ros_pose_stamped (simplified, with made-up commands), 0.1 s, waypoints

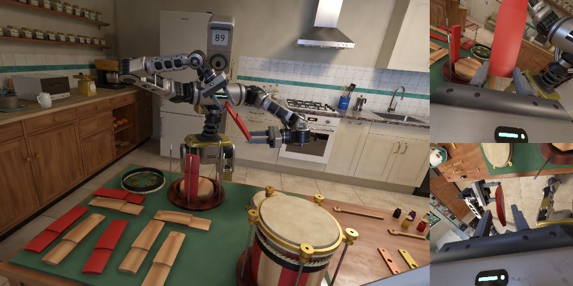R 393 -78 391, 13 62 -78, -45 -66 -60, 42. L 423 39 258, -46 -87 -17, -88 43 18, 51. Base. Camera 1233 -433 572, -87 33 -36, 32 94 8
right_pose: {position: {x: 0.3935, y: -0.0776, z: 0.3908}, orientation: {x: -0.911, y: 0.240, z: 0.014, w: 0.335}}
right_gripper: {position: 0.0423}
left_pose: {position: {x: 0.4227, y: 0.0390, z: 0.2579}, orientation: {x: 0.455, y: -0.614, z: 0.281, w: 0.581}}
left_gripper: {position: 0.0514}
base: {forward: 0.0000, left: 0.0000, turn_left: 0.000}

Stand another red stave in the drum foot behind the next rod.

right_pose: {position: {x: 0.3938, y: -0.0755, z: 0.3885}, orientation: {x: -0.911, y: 0.240, z: 0.014, w: 0.335}}
left_pose: {position: {x: 0.4227, y: 0.0390, z: 0.2581}, orientation: {x: 0.457, y: -0.614, z: 0.279, w: 0.581}}
left_gripper: {position: 0.0414}
